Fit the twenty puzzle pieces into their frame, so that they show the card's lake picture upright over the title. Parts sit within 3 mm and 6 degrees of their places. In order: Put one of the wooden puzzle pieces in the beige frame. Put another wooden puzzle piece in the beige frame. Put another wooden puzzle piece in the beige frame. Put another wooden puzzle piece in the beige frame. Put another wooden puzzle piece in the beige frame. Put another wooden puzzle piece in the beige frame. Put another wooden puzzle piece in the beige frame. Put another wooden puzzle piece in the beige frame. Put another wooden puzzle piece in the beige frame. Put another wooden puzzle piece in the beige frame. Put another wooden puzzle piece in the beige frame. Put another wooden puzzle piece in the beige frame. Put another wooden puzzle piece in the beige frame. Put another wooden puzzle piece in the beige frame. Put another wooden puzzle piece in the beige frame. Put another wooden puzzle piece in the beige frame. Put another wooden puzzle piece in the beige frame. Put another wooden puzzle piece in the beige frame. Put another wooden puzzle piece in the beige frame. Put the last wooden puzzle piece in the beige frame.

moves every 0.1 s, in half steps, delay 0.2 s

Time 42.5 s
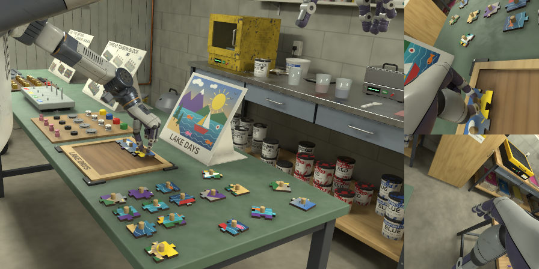C518 R551502408500600500596500527096t515488623i521606624m504606625r487607622l472604602e515477321 L462610544501600500404501528002t515467625i516445626m507455564r490458557l478459552e386518512

hold
hold
L500502500499498498500
L500504500499494498500m500500501l501501501
L500506500
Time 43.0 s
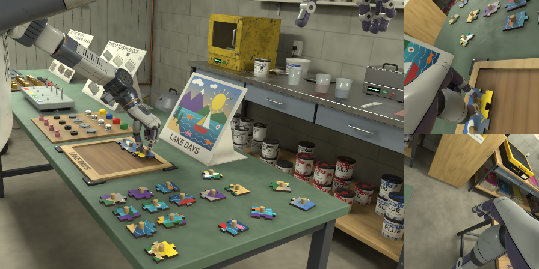C518 R551502408500600500596500527096t515488623i521606624m504606625r487607622l472604602e515477321 L462610544501600500404501528001t515466624i516444626m507456566r490458559l478459553e386518511

L502506499
L500508500
L500510500
hold
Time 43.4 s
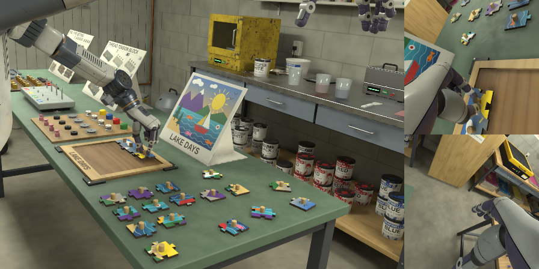C518 R550502408500600500596500527096t515488623i521606624m504606625r487607622l472604602e515477321 L462611544501600499403502525001t515466624i516444626m507456567r490458559l479460554e386519511

hold
hold
L500500500t501495499i500505499
L500502500t500498500i500502500
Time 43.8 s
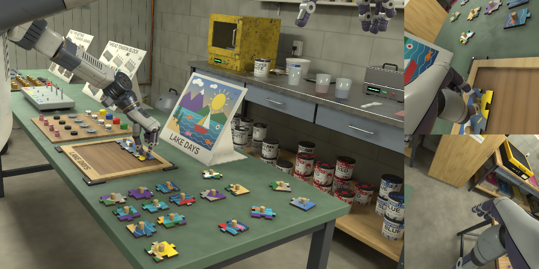C518 R550502408500600500596500527096t515488623i521606624m504606625r487607622l472604602e515477321 L462612544501600499403502525001t515466624i516444626m507456567r490458559l479460554e385520511

Lt500501500i500499500
L500500500t500503500i500497500
L500488500t500505499i500495499
L507472496t500512499i499485498m500500502r500500502l500500502
